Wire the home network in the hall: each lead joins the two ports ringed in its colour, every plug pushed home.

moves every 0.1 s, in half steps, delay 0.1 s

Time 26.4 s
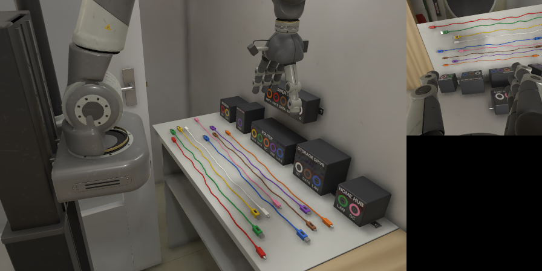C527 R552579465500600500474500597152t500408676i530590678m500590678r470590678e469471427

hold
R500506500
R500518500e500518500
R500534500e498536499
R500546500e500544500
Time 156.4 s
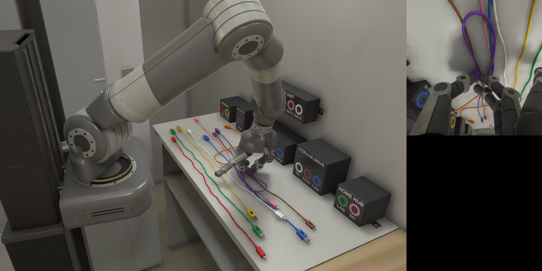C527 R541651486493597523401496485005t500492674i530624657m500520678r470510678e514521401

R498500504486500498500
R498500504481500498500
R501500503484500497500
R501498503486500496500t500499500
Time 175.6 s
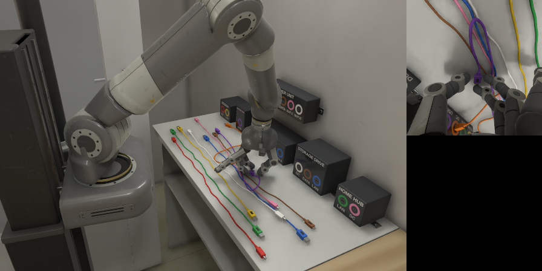C527 R543652483497599511400496508028t500480675i530624657m500531678r470509677e512517410

R501506498510500502500r500499500
hold
R500508500504500502500
Rt500499500
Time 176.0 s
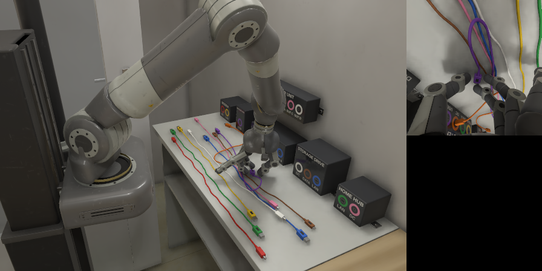C527 R544652483496598517400495507027t500481675i530624657m500532678r470508677e512518406

R497506501500500500500
Rt500498501
Rt500498501
hold
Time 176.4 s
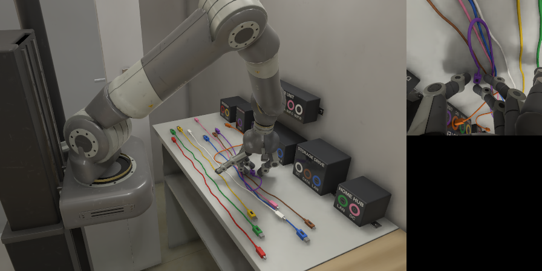C527 R543653483496598518400495507028t500480675i530624657m500531678r470508677e512518406

hold
R500504500496500500500t500498502
R500502500490500502500
R502502501488500501500
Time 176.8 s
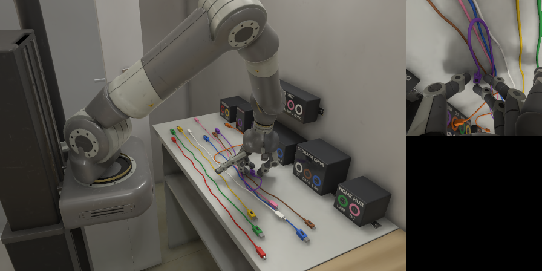C527 R543652483496599514400495507027t500480676i530624657m500531678r470508677e512517409

R502502501488500501500
R500502500490500502500t500498501
R500504500493500501500t500498500
Rt500498499r500500499
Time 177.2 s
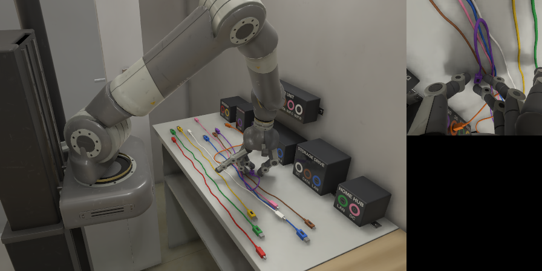C527 R544652483495600508400495507027t500480676i530624657m500531678r470508677e513517413

hold
Rt500498498r500501499
Rt500499499r500502500
Rt500501500r500501501
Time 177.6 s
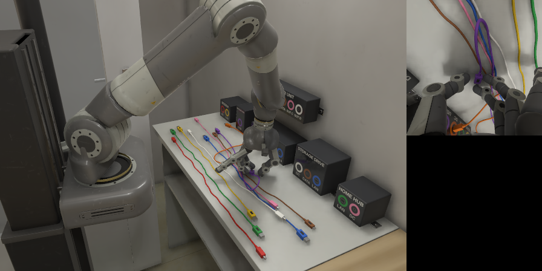C527 R544653483495600507400494507029t500479674i530624657m500531678r470508676e513517413

Rt500501501
Rr500499501
Rr500499501
hold
Rt500510500m500492500
Rt500516497r500501500
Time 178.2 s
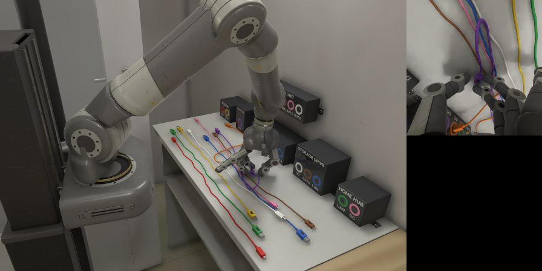C527 R544653483495600508400494507028t500480675i530624657m500531678r470507677e513517413

Rr500503500
Rt500509497r500504500
Rt500508496m500491499
Rt500511494m500486498
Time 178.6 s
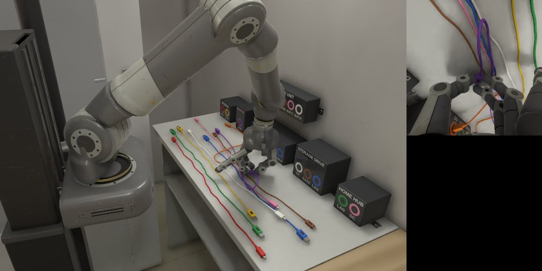C527 R544652483495600508400494507013t500492673i530624657m500528679r470509677e513517413

Rt500512494r500500501
Rt500513495m500484497r500498500
Rt500513495m500482495r500496500
Rt500512496r500495500
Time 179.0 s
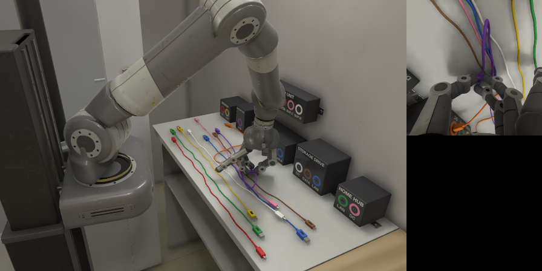C527 R544652483495600508400494507010t500495672i530624657m500529680r470510677e513517413

R498504499
hold
hold
R498492499498502499500
